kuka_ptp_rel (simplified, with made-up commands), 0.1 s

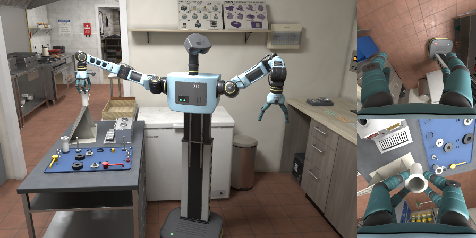R joints 69 115 -49 67 89 -113 -50, 163 -718 390, 0 0 -100, 100 8 0, 25, tips 19 -20 130, 19 21 131, -19 23 131, -19 -23 131. L joints 20 128 -21 106 -54 84 -91, 346 475 368, 0 0 -100, 0 -100 0, 112, tips 19 66 131, 19 -66 131, -19 -66 131, -19 66 131. Torso joints 833. Base. Camera 1823 404 820, -91 -26 -31, -28 96 1

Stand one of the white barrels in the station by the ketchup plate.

R: PTP_REL {A1 -0.23, A2 -0.35, A3 0.07, A4 -0.66, A5 -0.18, A6 0.11, A7 -0.34}
R: GRIP(10.3)
L: PTP_REL {A1 -0.19, A2 0.10, A3 0.36, A4 0.19, A5 0.07, A6 0.00, A7 0.32}
SET_base({forward -12.4, left 24.3, turn_left 0.00})
